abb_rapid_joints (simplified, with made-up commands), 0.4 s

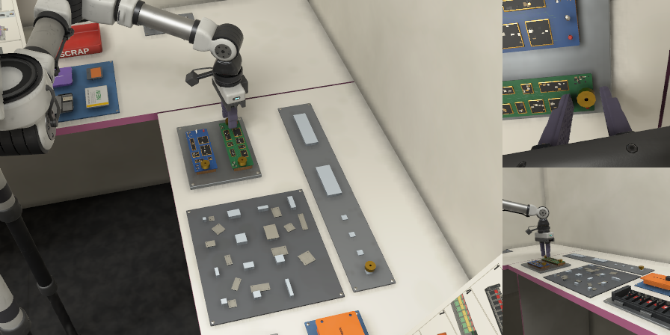R joints -76 97 103 107 87 75 148, 679 198 37, 0 0 -100, -5 100 0, 34. Torso joints 660. Base. Camera 389 -861 1018, 21 65 -73, 95 -31 0
MoveAbsJ [-76.2,97.1,103.4,107.0,86.8,75.2,147.6], v10, fine, tool0;
g_MoveTo 33.5;
Set_torso [659.7];
Set_base [0.0,0.0,0.0];

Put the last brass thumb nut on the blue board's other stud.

MoveAbsJ [-71.2,98.7,101.9,108.3,85.1,76.1,129.7], v150, fine, tool0;
